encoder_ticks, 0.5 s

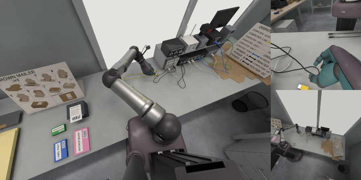R joints -42 85 -73 70 29 96 168, 524 -69 102, 5 -67 -74, -100 -8 1, 12, tips 15 28 124, 15 66 125, 7 44 74, -10 40 66, -21 39 60. Torso joints 683. Base. Head -6 61. Camera 8 148 751, 48 -6 -87, -11 -99 0
1566,3015,1214,2844,2375,3140,3962,12,15,28,124,15,66,125,7,44,74,-10,40,66,-21,39,60,683,0,0,2048,1976,2740

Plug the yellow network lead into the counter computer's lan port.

1632,3098,1213,2693,2440,3179,4016,12,15,27,124,15,65,126,6,43,74,-10,40,67,-21,39,60,684,0,0,2048,1976,2740
